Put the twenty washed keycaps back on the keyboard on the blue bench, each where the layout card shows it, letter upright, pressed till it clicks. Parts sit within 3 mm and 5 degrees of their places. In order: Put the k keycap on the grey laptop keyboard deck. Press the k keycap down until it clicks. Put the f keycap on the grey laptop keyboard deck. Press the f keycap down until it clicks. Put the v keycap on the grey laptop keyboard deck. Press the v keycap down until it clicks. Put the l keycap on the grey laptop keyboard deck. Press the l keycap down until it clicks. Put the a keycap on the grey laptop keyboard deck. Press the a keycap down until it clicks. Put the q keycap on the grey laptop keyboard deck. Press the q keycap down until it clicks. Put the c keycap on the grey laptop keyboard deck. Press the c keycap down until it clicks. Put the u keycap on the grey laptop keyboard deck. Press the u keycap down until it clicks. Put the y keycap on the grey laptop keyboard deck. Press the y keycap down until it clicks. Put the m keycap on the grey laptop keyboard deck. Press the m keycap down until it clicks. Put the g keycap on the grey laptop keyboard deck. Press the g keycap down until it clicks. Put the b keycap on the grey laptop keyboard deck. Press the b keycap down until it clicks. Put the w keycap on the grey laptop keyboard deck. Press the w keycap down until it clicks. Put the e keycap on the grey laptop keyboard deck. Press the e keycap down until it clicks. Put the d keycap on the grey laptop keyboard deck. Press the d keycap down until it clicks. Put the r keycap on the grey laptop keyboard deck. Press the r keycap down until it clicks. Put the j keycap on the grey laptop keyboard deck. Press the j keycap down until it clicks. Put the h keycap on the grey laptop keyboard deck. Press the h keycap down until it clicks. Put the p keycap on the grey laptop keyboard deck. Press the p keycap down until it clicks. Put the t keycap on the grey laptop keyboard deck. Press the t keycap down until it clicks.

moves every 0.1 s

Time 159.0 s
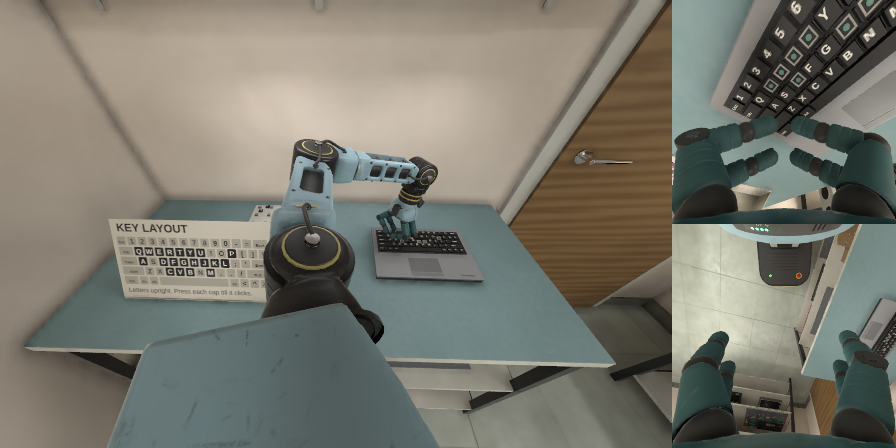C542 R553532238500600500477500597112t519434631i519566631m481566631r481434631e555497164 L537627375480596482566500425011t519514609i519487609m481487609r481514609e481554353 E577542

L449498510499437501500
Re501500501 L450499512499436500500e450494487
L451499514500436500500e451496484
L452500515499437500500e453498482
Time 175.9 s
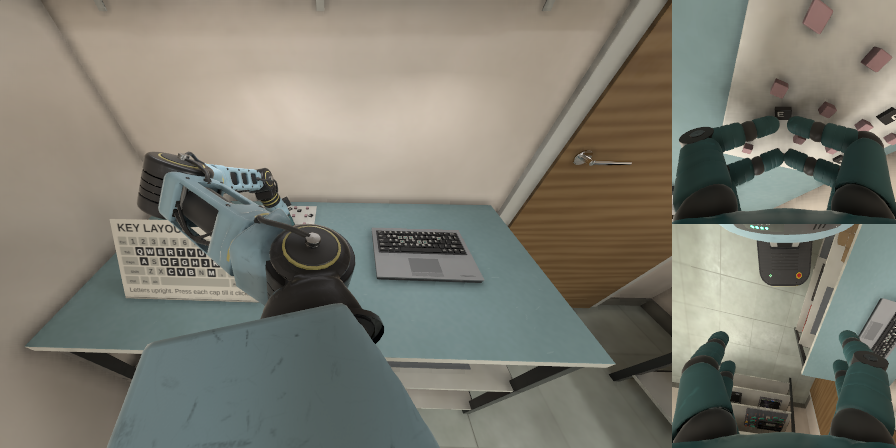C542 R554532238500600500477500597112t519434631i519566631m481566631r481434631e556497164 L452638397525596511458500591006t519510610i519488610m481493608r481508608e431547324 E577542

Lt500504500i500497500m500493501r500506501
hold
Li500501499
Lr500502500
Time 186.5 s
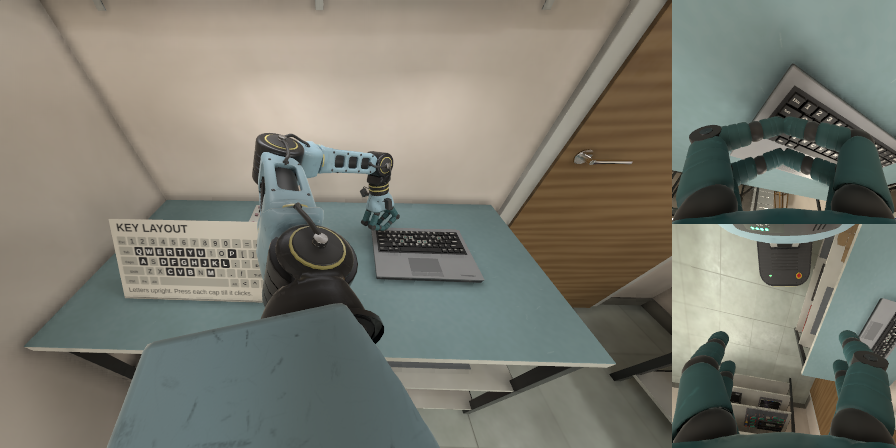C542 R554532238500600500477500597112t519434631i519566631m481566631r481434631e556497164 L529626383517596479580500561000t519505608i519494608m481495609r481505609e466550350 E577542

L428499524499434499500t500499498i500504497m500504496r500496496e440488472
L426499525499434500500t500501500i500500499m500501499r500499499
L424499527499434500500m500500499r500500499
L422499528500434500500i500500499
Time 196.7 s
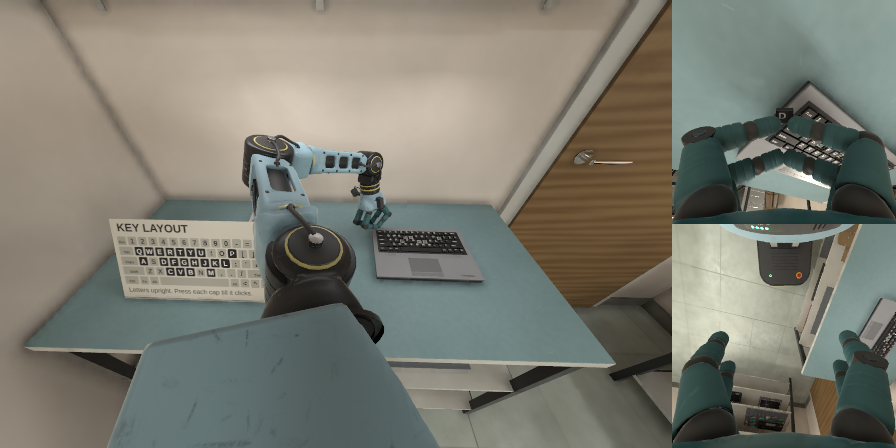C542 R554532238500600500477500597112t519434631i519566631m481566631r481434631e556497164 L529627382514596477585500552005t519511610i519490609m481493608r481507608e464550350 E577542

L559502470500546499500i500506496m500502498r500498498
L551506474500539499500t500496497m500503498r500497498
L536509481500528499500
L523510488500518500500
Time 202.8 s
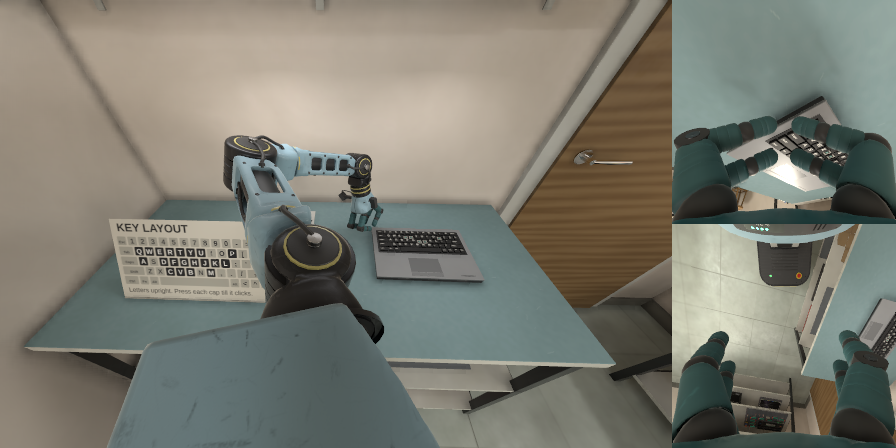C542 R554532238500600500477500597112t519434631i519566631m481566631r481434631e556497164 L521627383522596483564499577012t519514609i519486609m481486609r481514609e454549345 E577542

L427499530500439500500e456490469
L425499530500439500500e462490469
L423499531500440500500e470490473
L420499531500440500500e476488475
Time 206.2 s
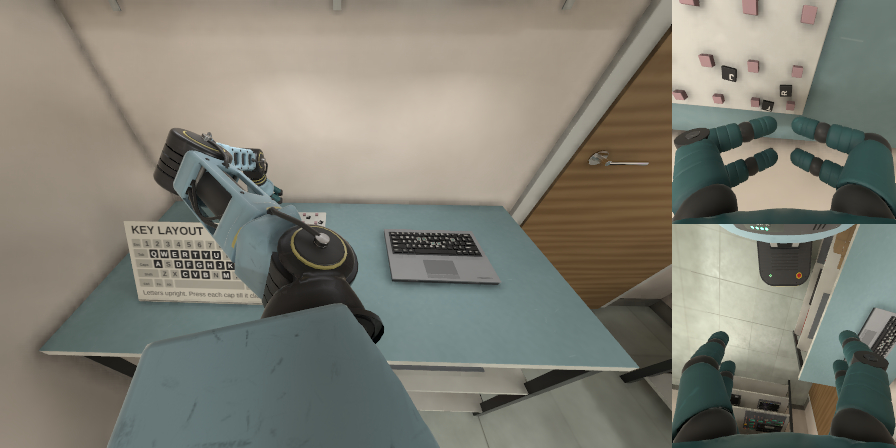C542 R554532238500600500477500597112t519434631i519566631m481566631r481434631e556497165 L430627416497596527401500489012t519514609i519486609m481486609r481514609e438542331 E577542

hold
hold
hold
hold
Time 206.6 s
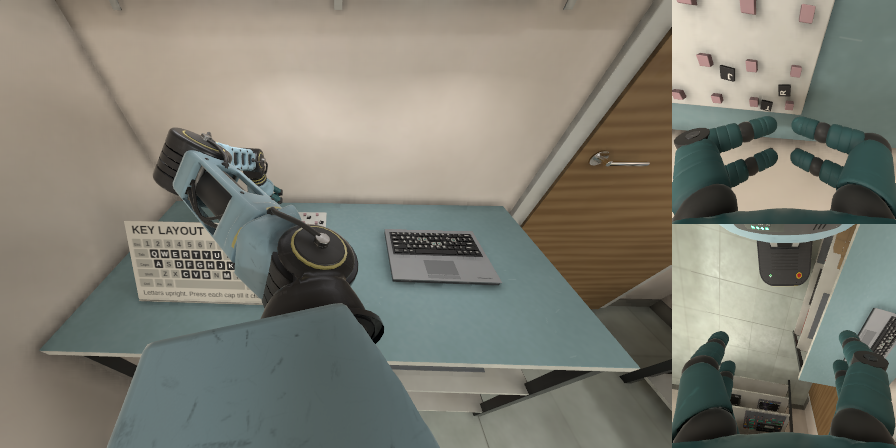C542 R554532238500600500477500597112t519434631i519566631m481566631r481434631e556497164 L430626416497596527401500489012t519514609i519486609m481486609r481514609e437541331 E577542

hold
hold
L500500499
L500501499
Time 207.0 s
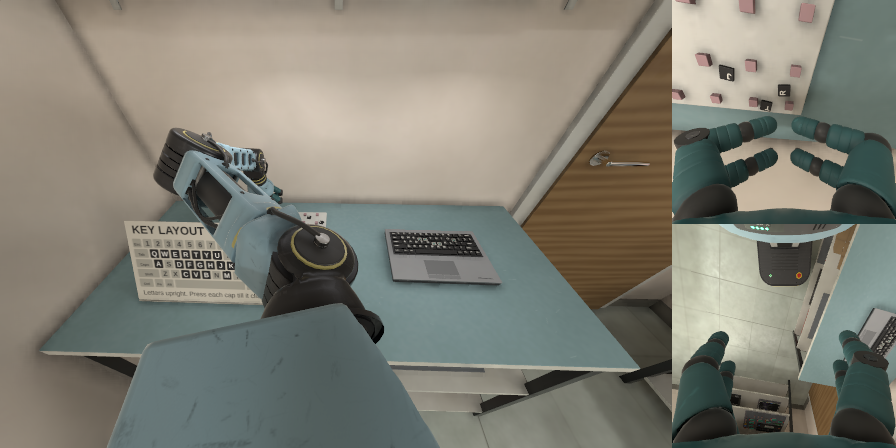C542 R554532238500600500477500597112t519434631i519566631m481566631r481434631e556497164 L430627416497596527401500489012t519514609i519486609m481486609r481514609e438541331 E577542

L500505499
L499509499
L499511499
L499512499
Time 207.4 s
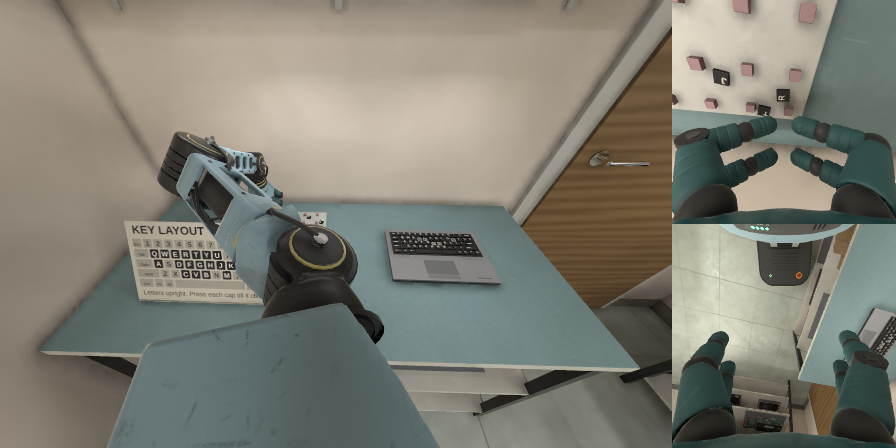C542 R554532238500600500477500597112t519434631i519566631m481566631r481434631e556497164 L430630416497596527401500489012t519514609i519486609m481486609r481514609e438543332 E577542

L500510499
L501508499
L500504499
L500502499
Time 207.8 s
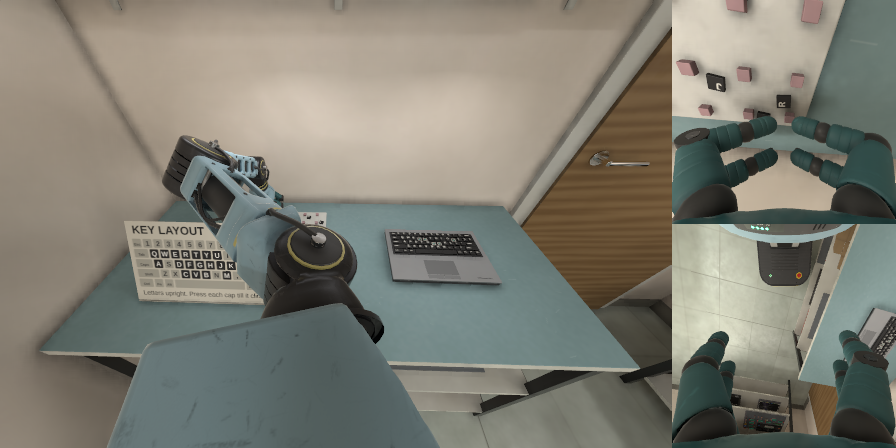C542 R554532238500600500477500597112t519434631i519566631m481566631r481434631e556497164 L430633416497596527401500489012t519514609i519486609m481486609r481514609e438545333 E577542

hold
hold
hold
L500507499
L501514499
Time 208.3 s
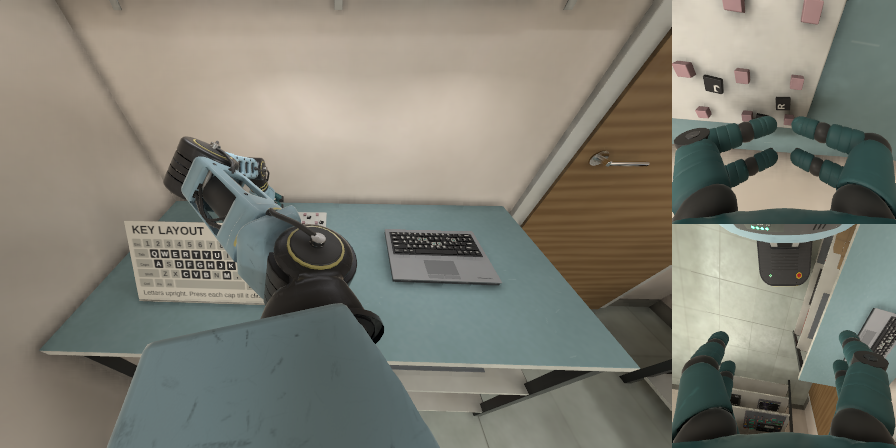C542 R554532238500600500477500597112t519434631i519566631m481566631r481434631e556497164 L430634416497596527401500489012t519514609i519486609m481486609r481514609e439546333 E577542

L501516499
L501513499
L500508499
Lt500495500i500505500m500505500r500495500
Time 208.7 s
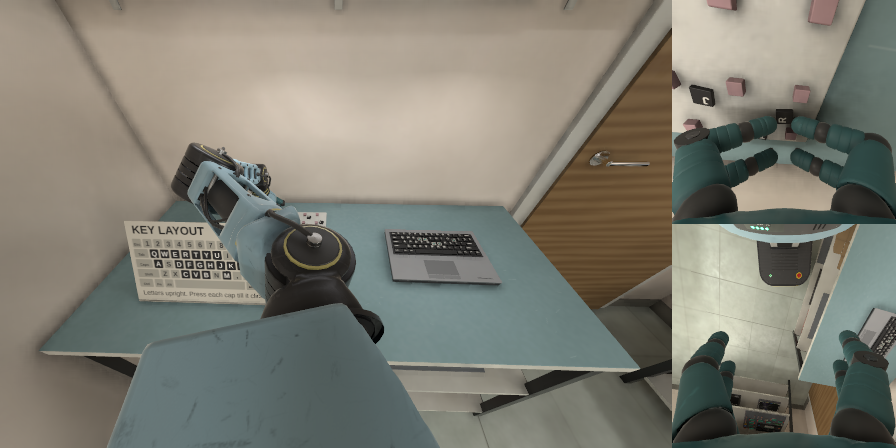C542 R554532238500600500477500597112t519434631i519566631m481566631r481434631e556497164 L430639416497596527401500489012t519514609i519486609m481486609r481514609e440549334 E577542

hold
Lt500495500i500505500m500505500r500495500
Lt500501500i500499500m500505500r500495500
Lm500505500r500495500
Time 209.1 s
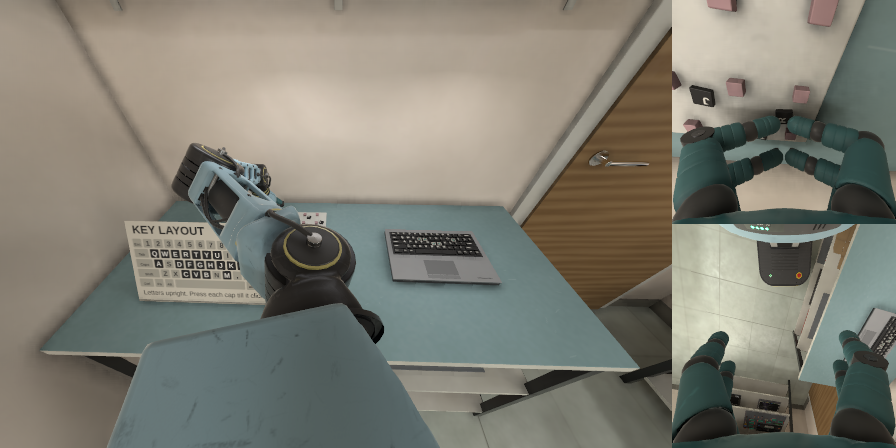C542 R554532238500600500477500597112t519434631i519566631m481566631r481434631e556497165 L430639416497596527401500489006t519511609i519489609m481492609r481508609e440549334 E577542

Lt500500499i500501499m500502500r500497500
Lt500497499i500504498m500501498r500499498
Lt500495498i500506497m500503496r500497496
hold
hold
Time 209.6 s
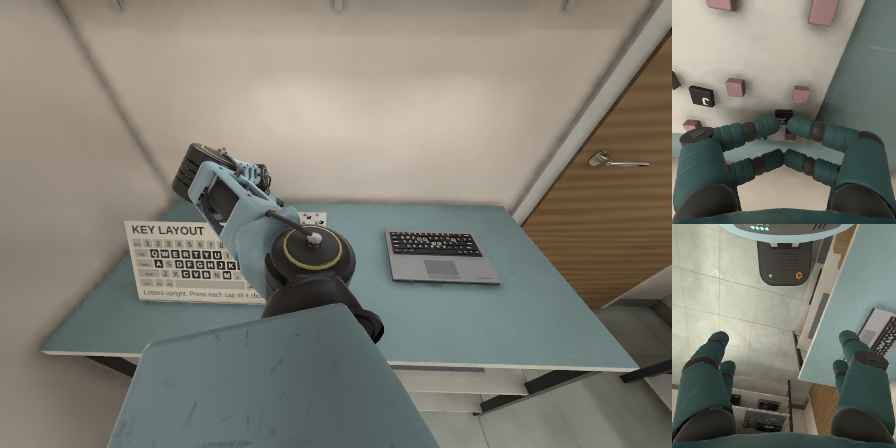C542 R554532238500600500477500597112t519434631i519566631m481566631r481434631e556497165 L430639416497596527401500489006t519510609i519489609m481494607r481506608e440549334 E577542

L500496499
L501491499500501500500
L505484498500505500500t500497498m500502499r500499499
L512479496500511500500t500498499i500504498m500501500r500499500
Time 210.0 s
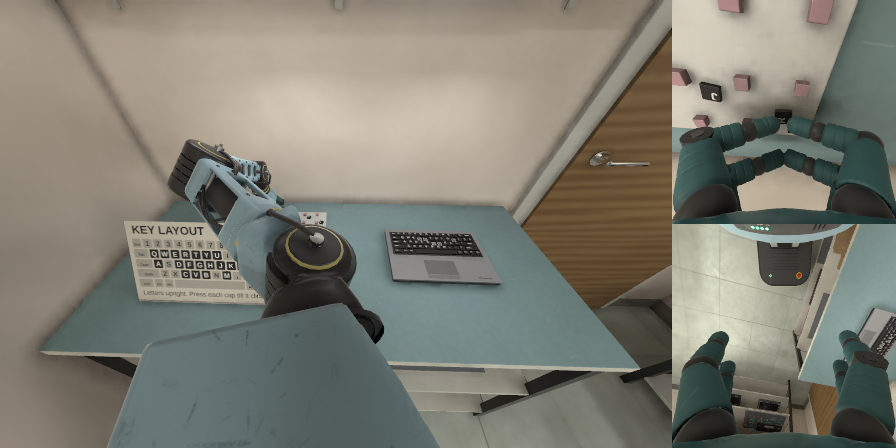C542 R554532238500600500477500597112t519434631i519566631m481566631r481434631e556497164 L431636416498596527400500493006t519510609i519489609m481494607r481507608e439547333 E577542

L526477493500523500500m500500501r500500501
L541477489500536499500m500501500r500499500e489491486
L557479485500550499500i500505497m500501499r500499499e488498486
L567482482500560499500t500497498m500502498r500498498
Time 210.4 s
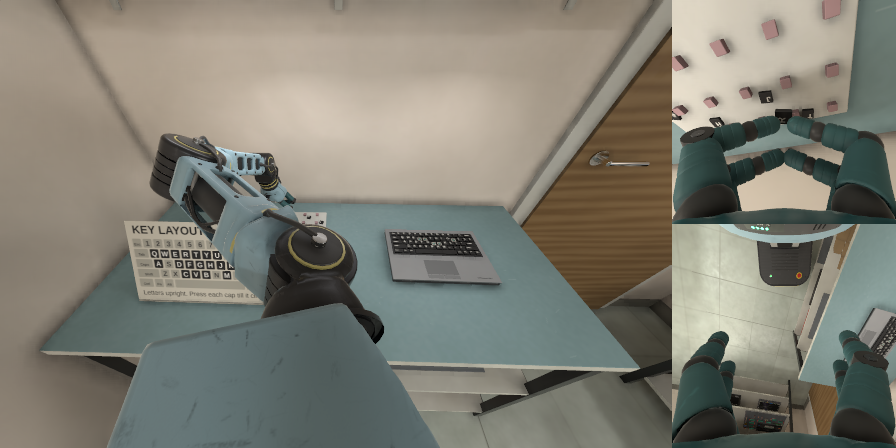C542 R554532238500600500477500597112t519434631i519566631m481566631r481434631e556497164 L447628412510596525407500538005t519510609i519489610m481493608r481507608e436543329 E577542

L572488479501566499500i500506496
L573494477500568499500m500502498r500497498
L572498475500568499500e507515510
L571499474500568499500e512516515
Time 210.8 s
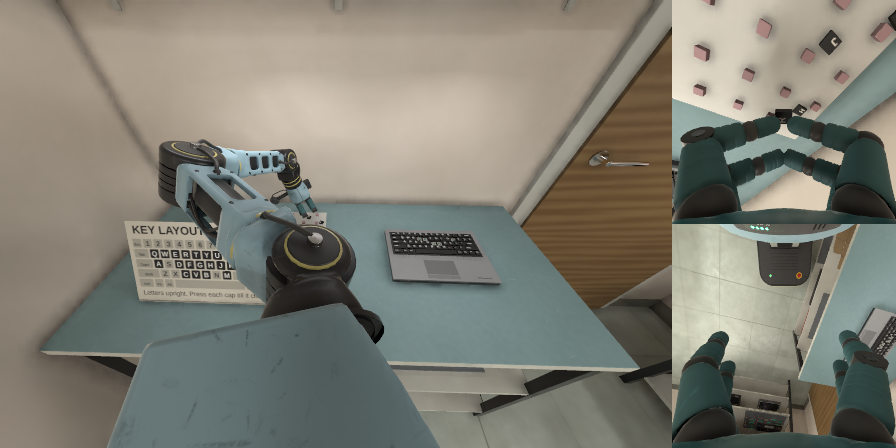C542 R554532238500600500477500597112t519434631i519566631m481566631r481434631e556497165 L469626405524596513454500589005t519510609i519489610m481494608r481507608e436545330 E577542

L568499473500568499500e517515519
L566499473500568500500e524511524
L563499473500568500500e530511528
L560499474500568500500
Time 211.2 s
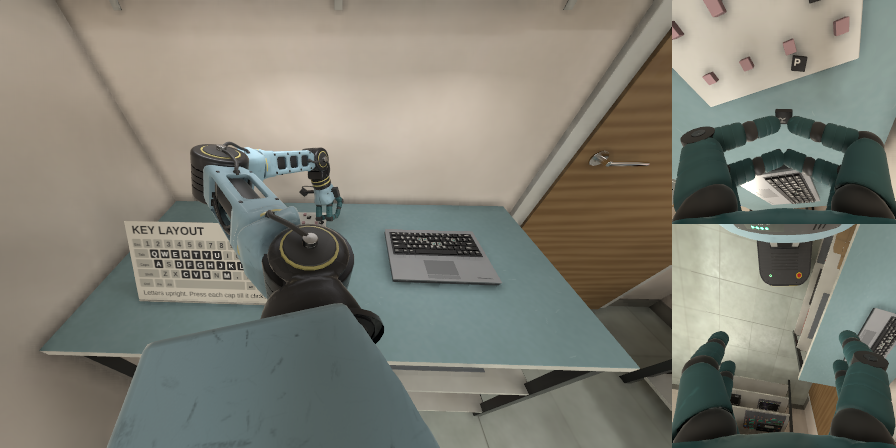C542 R554532238500600500477500597112t519434631i519566631m481566631r481434631e556497164 L495627395524596488544500590005t519510609i519489610m481494607r481506608e443550337 E577542

L558499475500567499500
L556499476499567499500
L555499478499567500500
L554499480500567500500
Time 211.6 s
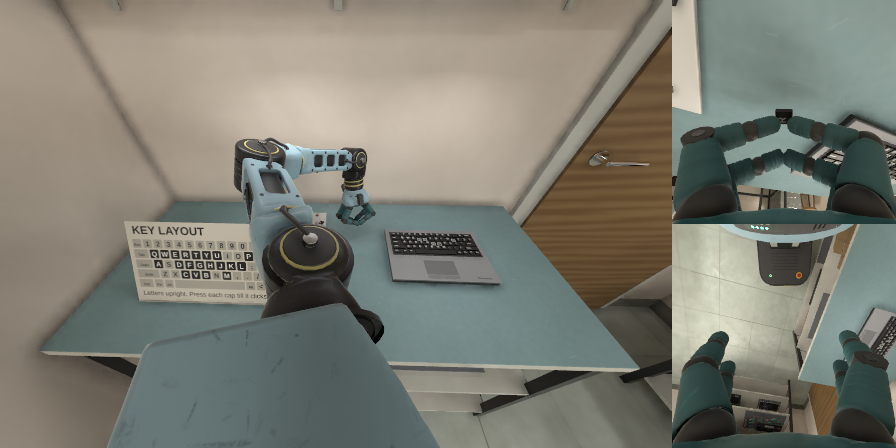C542 R554532238500600500477500597112t519434631i519566631m481566631r481434631e556497164 L515627387507596474596500528005t519510609i519489610m481494607r481506608e458551347 E577542

L553499483500567500500
L553499485500567499500
L553499487500566499500
L555499489501566499500
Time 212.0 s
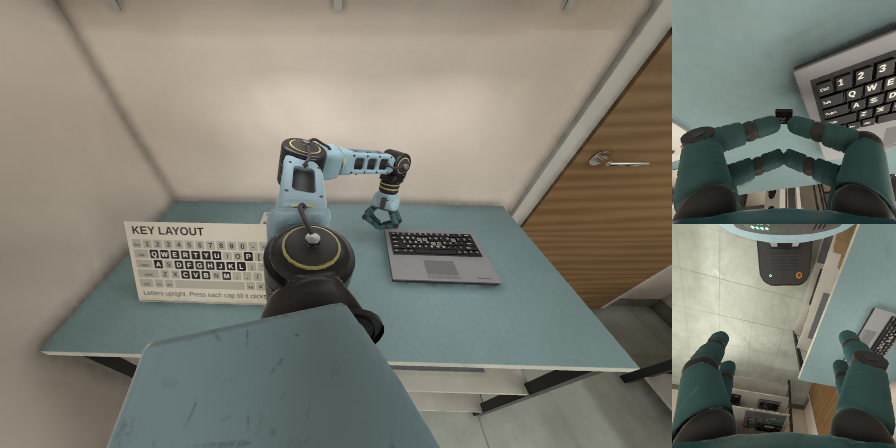C542 R554532238500600500477500597112t519434631i519566631m481566631r481434631e556497164 L531627383489596475591500458005t519510609i519489610m481494607r481506608e477553353 E577542

L556499491501567500500
L557499493501566500500e561504498
L553502494501560500500
L546505496501552499500
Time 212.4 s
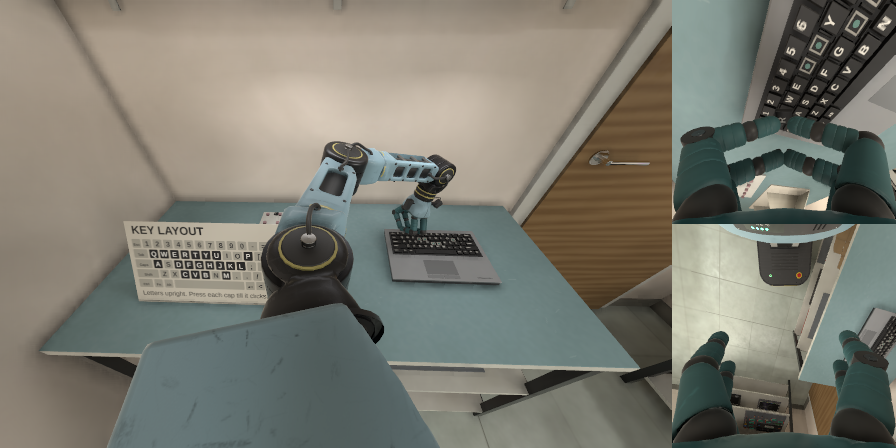C542 R553532238500600500477500597112t519434631i519566631m481566631r481434631e555497164 L552627381473596492526500403005t519511609i519489610m481494607r481506608e498555353 E577542

L534509497501538499500
L521511498501524499500
L510510499501512499500
L503508500
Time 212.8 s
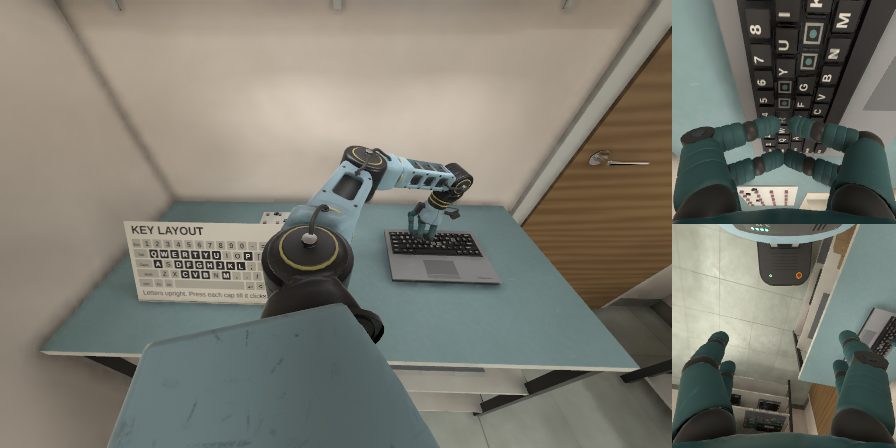C542 R553532238500600500477500597112t519434631i519566631m481566631r481434631e555497164 L560631381472596500497500400005t519511609i519489610m481494607r481506608e507557351 E577542

L500505500i500505496m500501499r500499499
Lt500498499i500504497m500501500r500501500
hold
hold
